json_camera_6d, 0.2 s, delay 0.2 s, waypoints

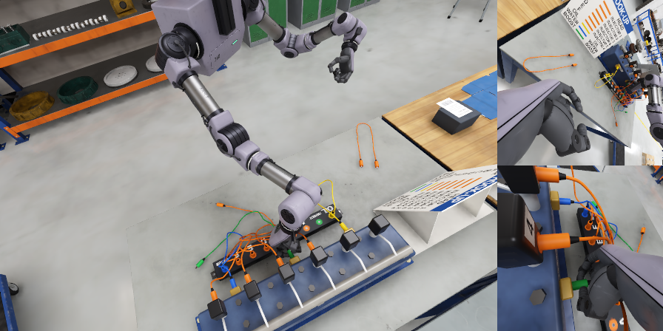R 138 287 767, 52 73 45, -78 20 59, 0, tips 9 37 107, 22 56 109, 5 45 62, -12 43 56, -28 40 51. L 353 -379 1015, -83 55 -5, -54 -83 -17, 12, tips 15 -28 109, 23 -65 110, 5 -44 74, -11 -40 66, -27 -38 59. Base. Camera 893, -13 -60 -79
{"right": {"position": [0.138, 0.287, 0.767], "rotation": [-0.341, 0.656, -0.673, -0.783, 0.199, 0.590], "gripper": 0.000, "thumb": [0.009, 0.037, 0.107], "index": [0.022, 0.056, 0.109], "middle": [0.005, 0.045, 0.062], "ring": [-0.012, 0.043, 0.056], "little": [-0.028, 0.040, 0.051]}, "left": {"position": [0.353, -0.379, 1.015], "rotation": [0.140, 0.117, -0.983, -0.537, -0.826, -0.174], "gripper": 0.012, "thumb": [0.015, -0.028, 0.109], "index": [0.023, -0.065, 0.110], "middle": [0.005, -0.044, 0.074], "ring": [-0.011, -0.040, 0.066], "little": [-0.027, -0.038, 0.059]}, "base": [0.000, 0.000, 0.000]}

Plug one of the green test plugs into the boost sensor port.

{"right": {"position": [0.139, 0.289, 0.764], "rotation": [-0.286, 0.637, -0.715, -0.782, 0.275, 0.559], "gripper": 0.000, "thumb": [0.018, 0.056, 0.096], "index": [0.020, 0.036, 0.096], "middle": [0.005, 0.045, 0.062], "ring": [-0.012, 0.043, 0.055], "little": [-0.027, 0.039, 0.051]}, "left": {"position": [0.354, -0.379, 1.012], "rotation": [0.139, 0.115, -0.984, -0.537, -0.826, -0.173], "gripper": 0.013, "thumb": [0.015, -0.028, 0.108], "index": [0.022, -0.064, 0.110], "middle": [0.005, -0.044, 0.073], "ring": [-0.012, -0.040, 0.066], "little": [-0.027, -0.038, 0.059]}, "base": [0.000, 0.000, 0.000]}
